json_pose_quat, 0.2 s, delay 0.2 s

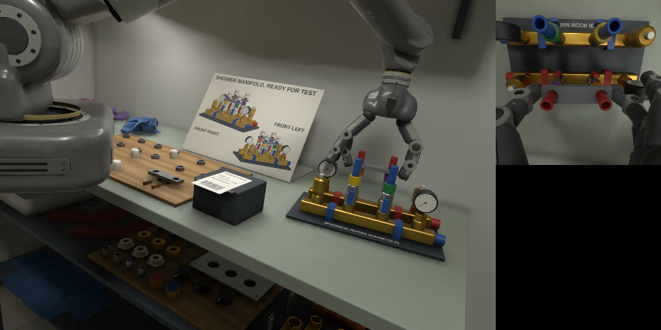R 726 36 134, -10 -10 -99, -71 70 1, 99, tips 0 -65 176, 30 95 176, 0 58 178, -30 95 176. Camera 172 -561 330, 36 88 -30, 93 -34 12
{"arm": {"position": [0.726, 0.036, 0.134], "rotation": [0.066, 0.386, -0.920, 0.024], "gripper": 0.099, "thumb": [0.000, -0.065, 0.176], "index": [0.030, 0.095, 0.176], "middle": [0.000, 0.058, 0.178], "ring": [-0.030, 0.095, 0.176]}}

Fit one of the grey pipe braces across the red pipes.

{"arm": {"position": [0.700, 0.050, 0.157], "rotation": [0.067, 0.382, -0.922, 0.024], "middle": [0.000, 0.057, 0.178]}}
